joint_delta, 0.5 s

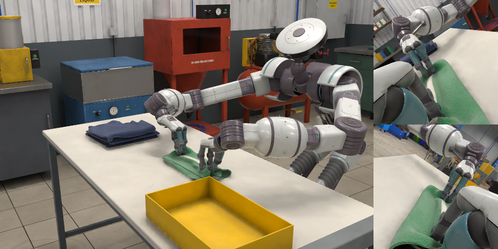R joints 109 35 -63 78 114 -68 -54, 847 -49 37, 0 29 -96, 3 96 29, 5, tips 22 39 154, 30 64 155, 5 64 155. L joints 116 42 -72 70 127 -75 -70, 862 173 40, -2 -27 -96, 3 96 -28, 1, tips 20 -40 153, 30 -62 155, 5 -61 155. Torso joints 242. Base. Camera 1756 1369 658, -53 -80 -29, -83 56 -1

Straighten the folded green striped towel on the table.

R503500497501495498504495t502521492i499491495m501500497 L498501500500497501498499t503481493i500506496m500498498 B500500500
